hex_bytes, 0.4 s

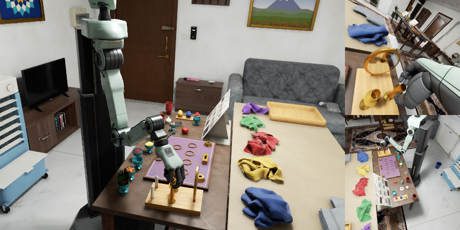R 36 721 973, 0 100 0, 60 0 -80, 35, tips 20 29 149, 31 83 150, 8 83 150, -14 48 80. Base. Camera 1642, 2 39 92, 100 -5 0

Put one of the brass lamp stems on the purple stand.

800800800800800800CED8038438008007B48008007B3800800800800800800800
